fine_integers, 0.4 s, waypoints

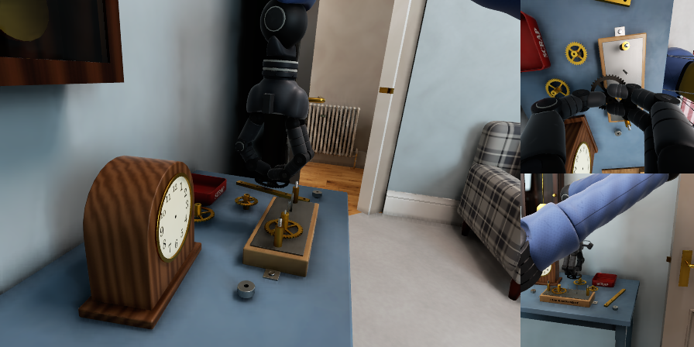R 643 -114 112, 0 0 -100, -100 -1 0, 0, tips 0 -14 158, 15 9 159, -15 9 159. Base. Camera 443 401 299, 38 -87 -32, -91 -42 7
64343,-11422,11154,-22272,22149,-18,33,0,-1361,15787,1517,921,15939,-1517,921,15896,0,0,0

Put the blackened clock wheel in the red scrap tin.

73420,-14082,11144,-15482,27293,-12,0,0,-1331,15743,1517,825,15896,-1517,850,15865,1,2,1
